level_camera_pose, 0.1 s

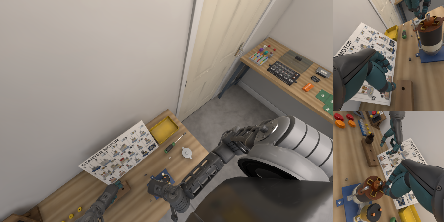R -55 817 -66, 1 99 15, -99 -1 16, 0, tips 15 36 124, 17 57 125, 7 46 63, -11 43 55. L -275 853 -99, 0 100 0, -37 0 -93, 38, tips 15 -20 124, 23 -73 125, 6 -73 125, -10 -40 66. Base. Camera 1026, 0 90 43, 100 0 0
R486704234501599515401499516000t500500500i500500500m500500500r500500500 L431713225500600500463500407038t500500500i500500500m500500500r500500500 B500500500

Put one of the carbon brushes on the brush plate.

R486705234500599516402498517000t501510497i501490496m500499501 Li500499500
